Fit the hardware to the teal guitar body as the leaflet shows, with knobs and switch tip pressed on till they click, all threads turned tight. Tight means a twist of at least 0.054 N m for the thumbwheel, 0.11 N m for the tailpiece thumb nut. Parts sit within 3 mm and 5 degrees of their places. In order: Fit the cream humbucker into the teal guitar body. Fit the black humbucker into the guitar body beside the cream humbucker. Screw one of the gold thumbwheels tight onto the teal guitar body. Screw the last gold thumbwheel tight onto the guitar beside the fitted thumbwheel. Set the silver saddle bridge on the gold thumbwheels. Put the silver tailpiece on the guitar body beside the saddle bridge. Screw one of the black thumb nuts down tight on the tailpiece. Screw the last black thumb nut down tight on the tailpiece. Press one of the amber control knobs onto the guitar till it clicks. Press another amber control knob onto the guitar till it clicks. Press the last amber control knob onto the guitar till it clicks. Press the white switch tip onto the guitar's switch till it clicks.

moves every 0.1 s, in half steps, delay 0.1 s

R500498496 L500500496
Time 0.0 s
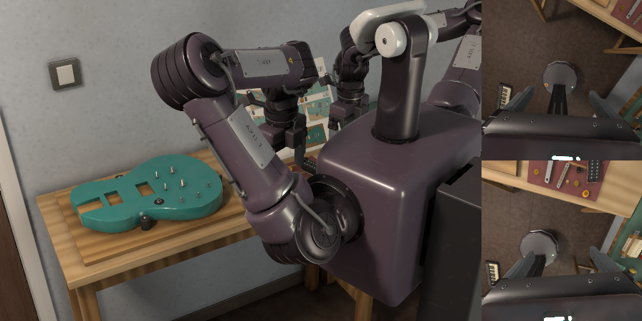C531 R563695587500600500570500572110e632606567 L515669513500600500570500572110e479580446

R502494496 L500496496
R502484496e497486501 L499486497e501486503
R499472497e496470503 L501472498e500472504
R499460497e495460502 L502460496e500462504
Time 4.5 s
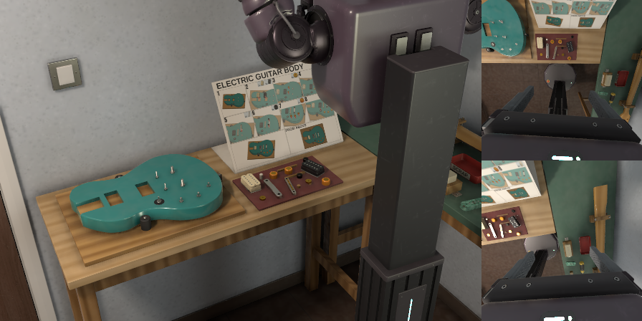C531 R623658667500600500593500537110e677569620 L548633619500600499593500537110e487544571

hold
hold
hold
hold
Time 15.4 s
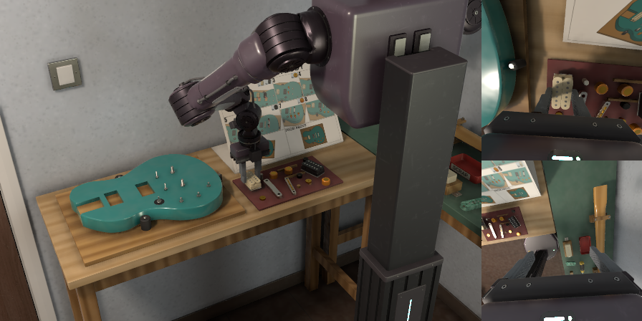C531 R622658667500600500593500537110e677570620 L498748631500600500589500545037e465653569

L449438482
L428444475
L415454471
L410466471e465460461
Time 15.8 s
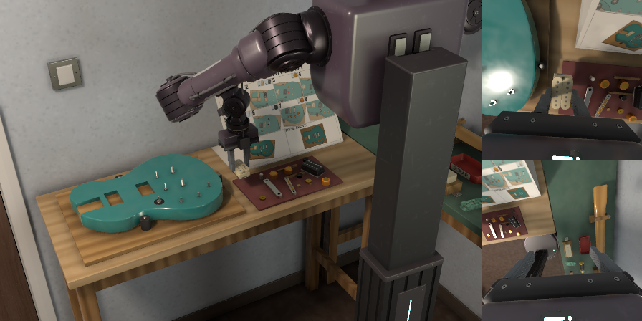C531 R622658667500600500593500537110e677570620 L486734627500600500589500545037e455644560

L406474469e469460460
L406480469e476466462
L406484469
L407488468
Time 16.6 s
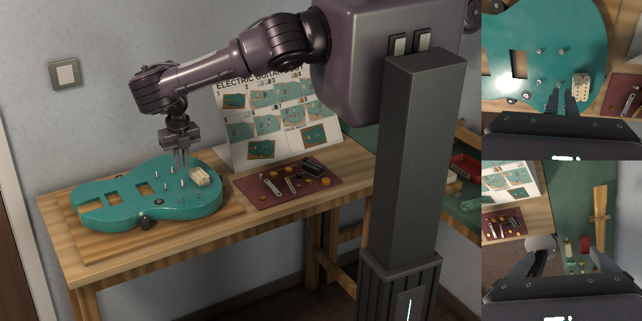C531 R622658667500600500593500537110e677569620 L444727614500600500589500545000e447631544

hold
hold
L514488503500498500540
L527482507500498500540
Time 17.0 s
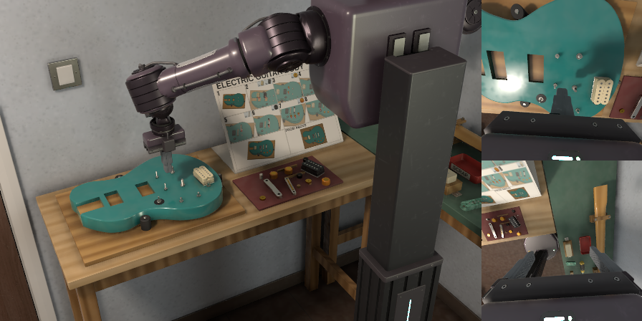C531 R622658667500600500593500537110e677569620 L439727612500600500589500545000e447631544

L546486516501498501540
L565494523500496500540
L576504526500496500540
L577512528500496500528
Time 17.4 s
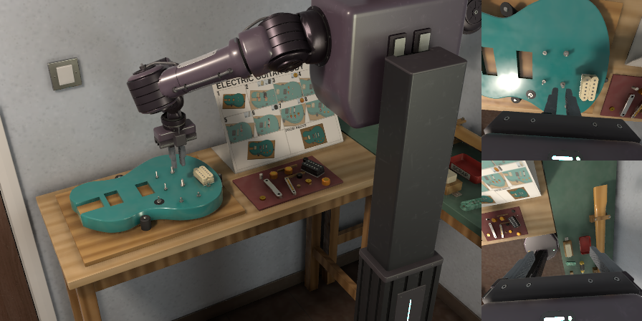C531 R622658667500600500593500537110e677569620 L450725617500600500588500547029e448633547

L563520522500496500500
L546522516500496500500
L527520507
L510514502500498500500
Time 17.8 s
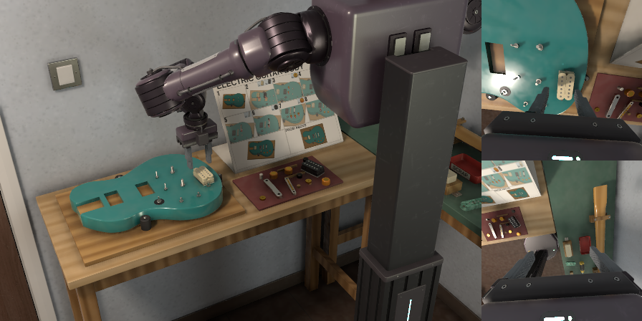C531 R622658667500600500593500537110e677569620 L463729622500600500587500550050e451638552

L501506499
hold
hold
hold
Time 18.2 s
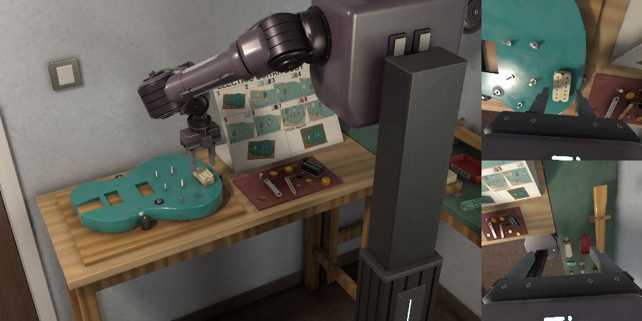C531 R622658667500600500593500537110e677569620 L463731622500600500586500550050e451639553

L501508499
L500520497
L501526496
L500524497
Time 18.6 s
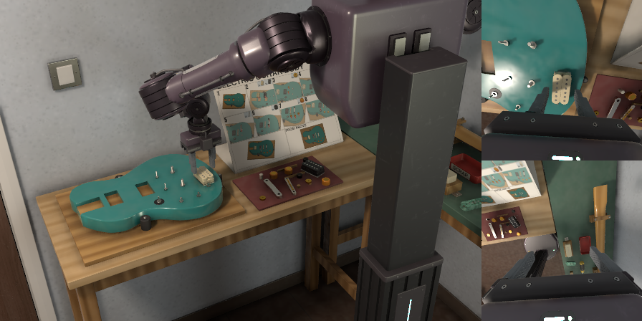C531 R622658667500600500593500537110e677569620 L464734622500600500586500550050e451640553

L500516497
L501508499
L501502499
hold
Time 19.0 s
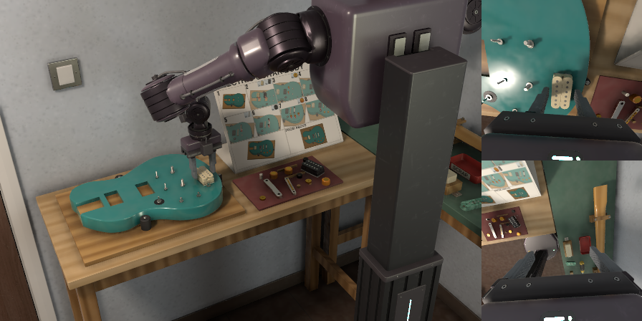C531 R622658667500600500593500537110e677569620 L464737622500600500586500550050e452641554

L501498499500502500460
L501498499500502500460
L500498497500500500460
hold
L501498499500500500460
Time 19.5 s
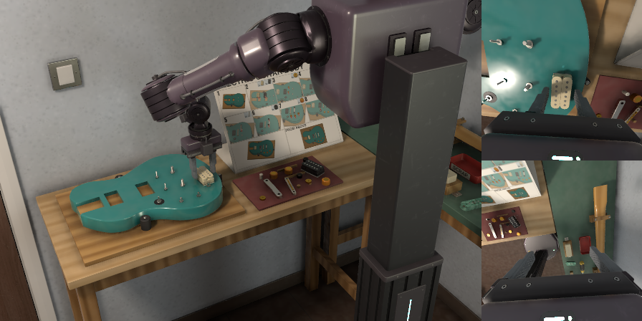C531 R622658667500600500593500537110e677569620 L464737622500600500587500550038e452641554

L501500499500500500490
L501500499501500499490
L500498497501500499490
hold
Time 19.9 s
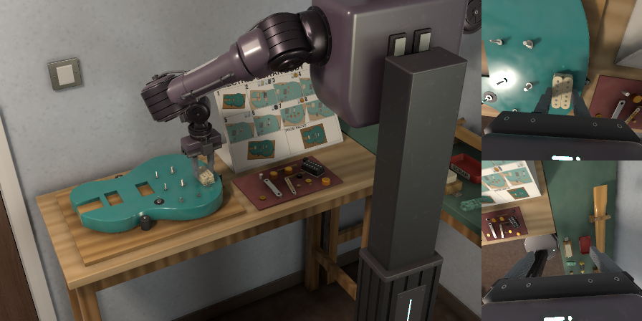C531 R622658667500600500593500537110e677569620 L464737622500600500587500550037e452641553

hold
L500500500
hold
hold
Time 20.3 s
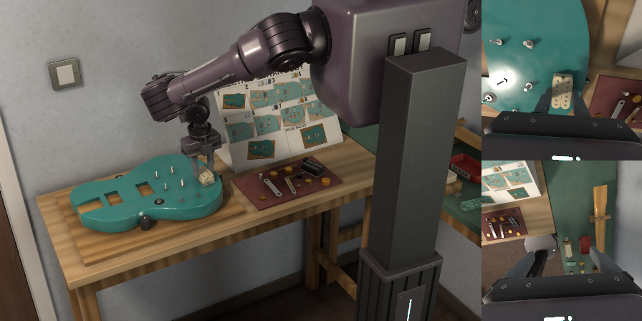C531 R622658667500600500593500537110e677569620 L464737622500600500587500550037e452641554

hold
L500484497501500501500
L497466497
L483448491
L463442485
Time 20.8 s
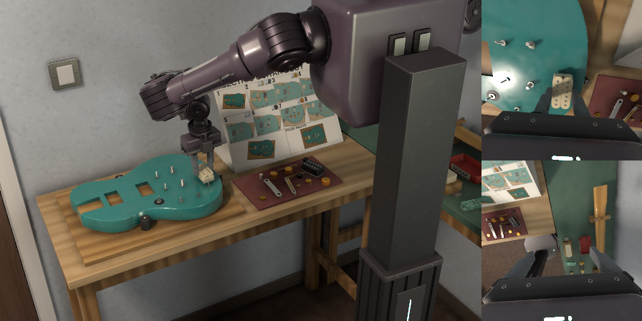C531 R622658667500600500593500537110e677569620 L463734622500600501587500550037e451640553

L434452475500502500500
L411468466
L401482465
L399494465500502500500e490474484
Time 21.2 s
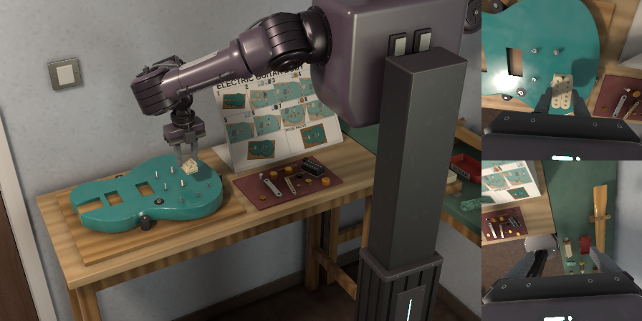C531 R622658667500600500593500537110e677569620 L447723616500600500587500549037e447632545

L397504463
L400508463500502500500
L403512463
L404516465500502503500
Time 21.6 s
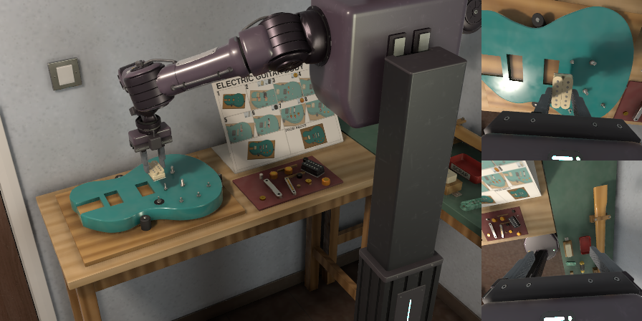C531 R622658667500600500593500537110e677569620 L427725610501600500588499548037e446629543

L411522466
L420522469500502500500
L435520477500502500500
L454520484
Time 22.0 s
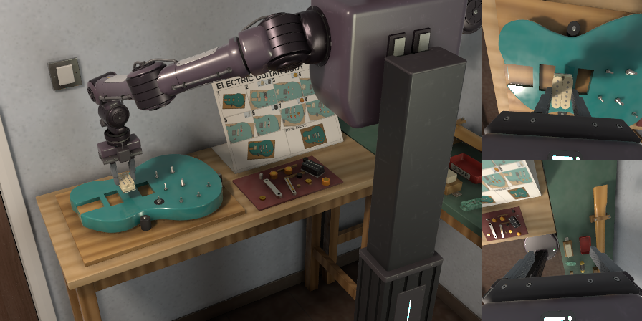C531 R622658667500600500593500537110e677569620 L405730602501600500589499546037e447631550

L473516490500502503500
L490510493
hold
hold
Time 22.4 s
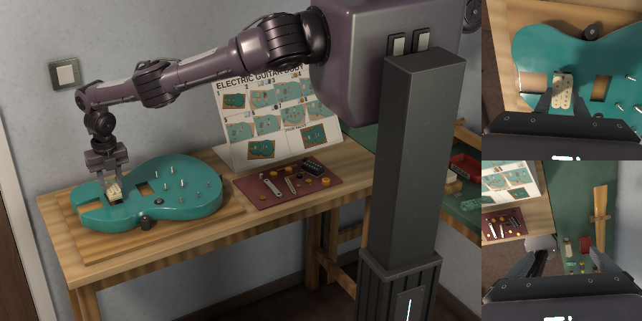C531 R622658667500600500593500537110e677569620 L399734600500600500589500545037e449633554

L503496497
hold
hold
L504502499
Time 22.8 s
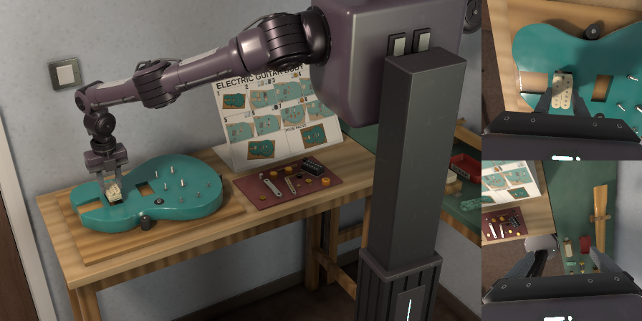C531 R622658667500600500593500537110e677569620 L399734600500600500589500545037e449633554

L504506499
L504506499
L504506499
L503506497
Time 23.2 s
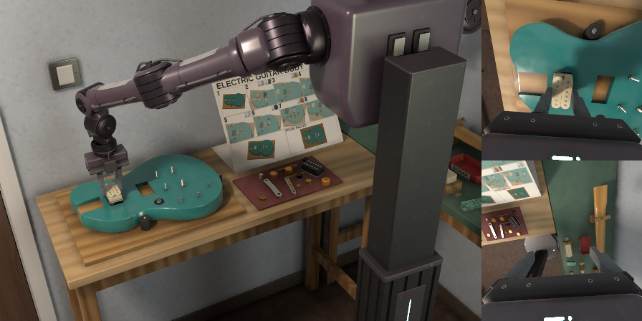C531 R622658667500600500593500537110e677569620 L399735600500600500589500545037e449634555

L503506497
L504506499
L504506499
L503506497
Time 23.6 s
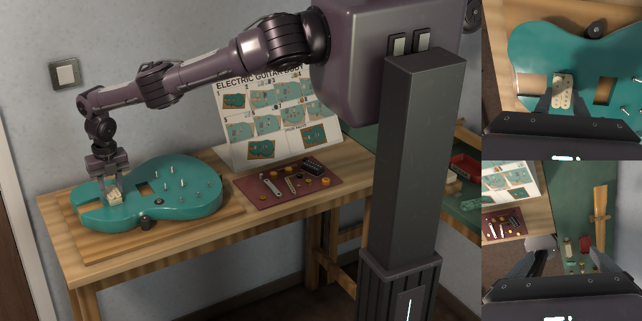C531 R622658667500600500593500537110e677569620 L399738600500600500589500545037e450635557

L503506497
L503506497
L503506497
hold
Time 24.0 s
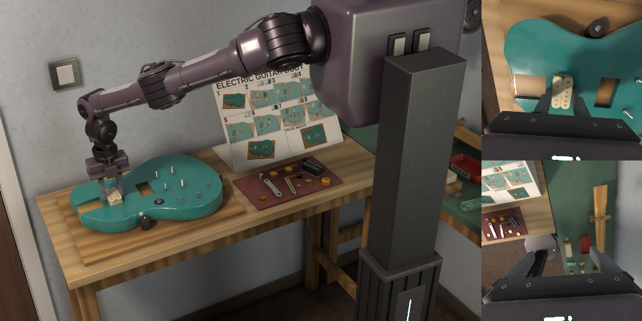C531 R622658667500600500593500537110e677569620 L399740600500600500589500545037e451636559

hold
hold
L503500497500500500511
hold
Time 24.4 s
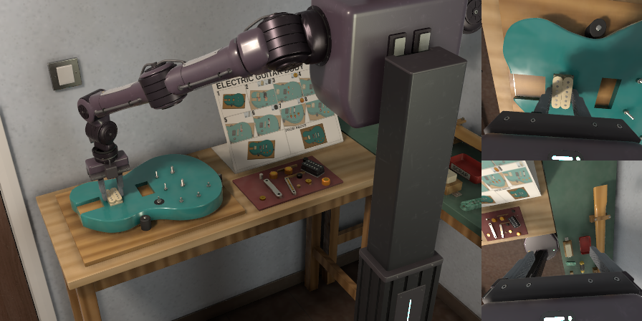C531 R622658667500600500593500537110e677569620 L399740600500600500589500545037e451636560

hold
hold
hold
hold
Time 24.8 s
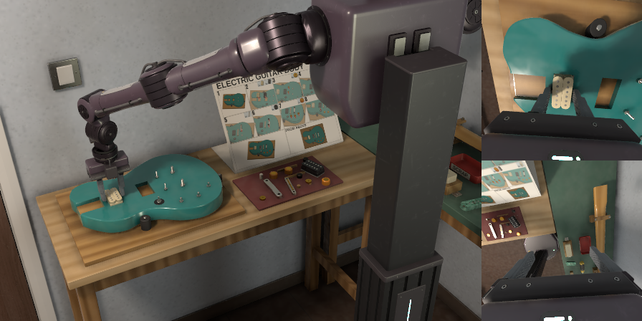C531 R622658667500600500593500537110e677569620 L399740600500600500589500545048e451636560

hold
hold
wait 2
L507496499
hold
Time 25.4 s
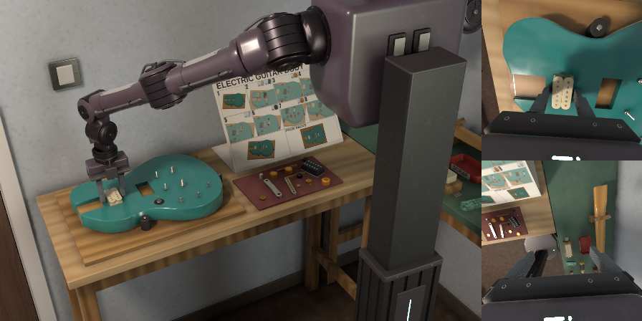C531 R622658667500600500593500537110e677569620 L399740600500600500589500545048e451636560

hold
hold
L504480499
L508466500
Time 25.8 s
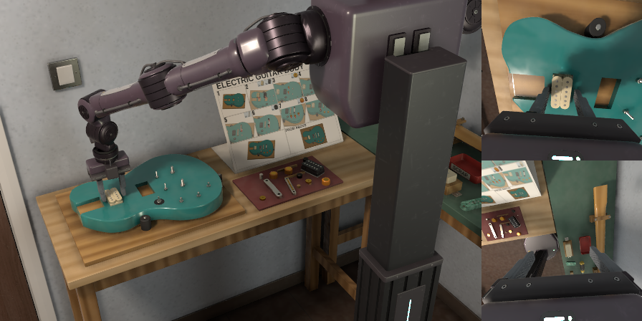C531 R622658667500600500593500537110e677569620 L399740600500600500589500545048e451636559

L531464506500498500500
L561470516500496500503
L585478526500496500500
L597486534500496500500e496492476
